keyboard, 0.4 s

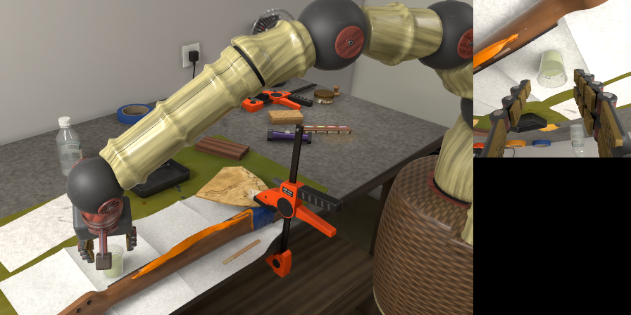R -234 597 730, -14 84 53, -97 0 -25, 62. Camera 1604, 1 47 88, 100 -2 0

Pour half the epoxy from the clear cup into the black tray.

> a6 f27 w17
